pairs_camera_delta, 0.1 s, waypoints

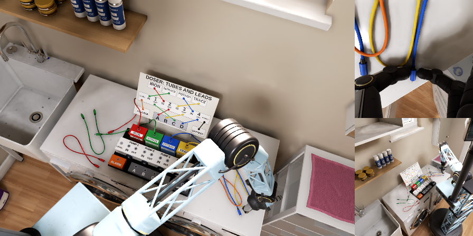R 396 442 1371, 9 50 86, 88 -44 17, 12, tips 0 -19 158, 30 123 158, 0 16 160, -30 125 157. Base. Camera 1401, 5 -48 -88

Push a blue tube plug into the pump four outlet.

position x=+0 y=+0 z=+0 rotation rx=+0.0 ry=+0.1 rz=+0.0 grip=-7 thumb thumb_x=+0 thumb_y=+4 thumb_z=-1 index index_x=+0 index_y=+2 index_z=-1 middle middle_x=+0 middle_y=-3 middle_z=+0 ring ring_x=+0 ring_y=+0 ring_z=+0 | base forward=+0 left=+0 turn_left=+0.0
